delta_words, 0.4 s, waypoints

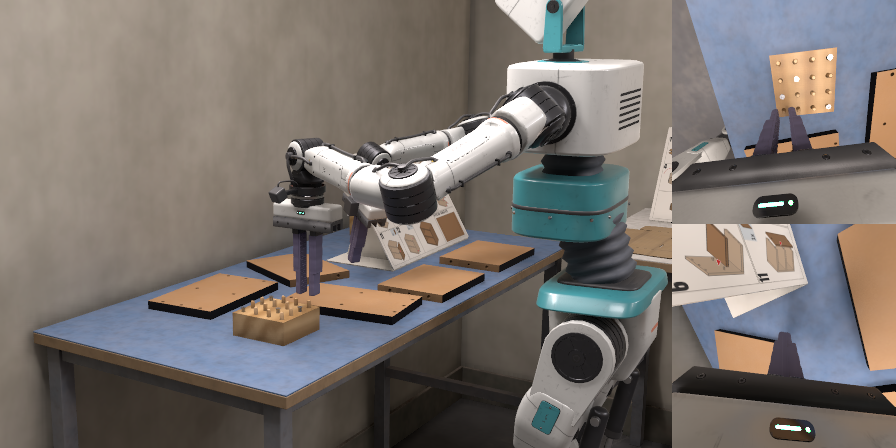R 42 559 2267, -16 94 31, 43 35 -83, 0. L -55 519 1853, 0 100 0, -86 0 51, 18. Base. Camera 605, 0 21 98, 100 0 0

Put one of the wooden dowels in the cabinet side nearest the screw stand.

R right 0 L right 1 down 18 away 1 tipaway 0 B500500500
